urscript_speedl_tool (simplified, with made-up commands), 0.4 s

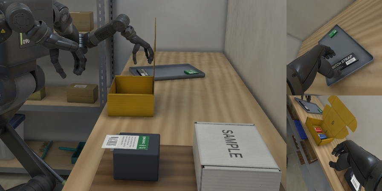R -226 279 1054, 14 99 9, 83 -17 53, 25, tips 15 27 125, 21 67 125, 4 67 125, -13 67 121, -27 69 109. L -1 408 1763, 0 100 0, -98 0 -19, 59, tips 15 -10 125, 21 -84 126, 4 -84 125, -13 -85 121, -27 -83 111. Base. Camera 1302, 0 32 95, 100 -1 0

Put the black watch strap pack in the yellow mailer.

right: speedl(in_tool([0.000, 0.000, 0.000, 0.00, 0.00, 0.00]), a=5)
right: rq_move(187)
right: set_thumb([0.000, 0.000, 0.000])
right: set_index([0.000, 0.000, 0.000])
right: set_middle([0.000, 0.000, 0.000])
right: set_ring([0.000, 0.000, 0.000])
right: set_little([0.000, 0.000, 0.000])
left: speedl(in_tool([0.003, -0.002, 0.127, 0.00, 0.00, 0.00]), a=5)
left: rq_move(96)
left: set_thumb([0.000, 0.000, 0.000])
left: set_index([0.000, 0.000, 0.000])
left: set_middle([0.000, 0.000, 0.000])
left: set_ring([0.000, 0.000, 0.000])
left: set_little([0.000, 0.000, 0.000])
set_base([0.000, 0.000, 0.000])
